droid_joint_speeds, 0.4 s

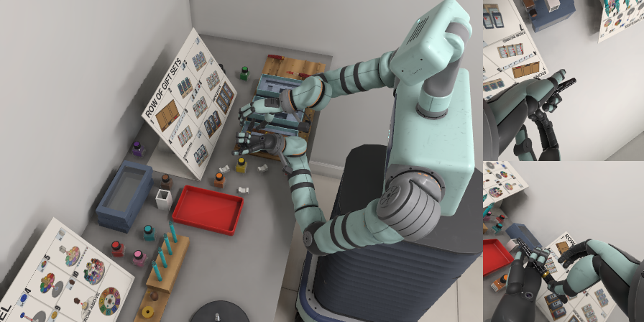R joints 55 21 -40 129 50 -131 98, 471 -13 234, 42 8 -90, 89 17 43, 35, tips 13 16 104, 20 64 105, 5 63 105. L joints 37 3 -53 89 -67 -103 -39, 470 44 251, 18 42 89, -97 -5 22, 0, tips 53 -81 67, 19 -43 61, 4 -42 61. Torso joints 238. Base. Camera 273 789 1142, 16 -59 -79, -96 -27 0

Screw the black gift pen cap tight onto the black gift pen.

[0.00, 0.00, 0.00, 0.00, 0.00, 0.00, 0.00, 0.55, 0.000, 0.000, 0.000, 0.000, 0.000, 0.000, 0.000, 0.000, 0.000, 0.00, 0.01, 0.00, 0.01, 0.00, 0.01, 0.00, 1.00, -0.011, -0.006, -0.003, 0.000, 0.001, -0.003, 0.000, 0.000, -0.004, 0.000, 0.000, 0.000, 0.000]
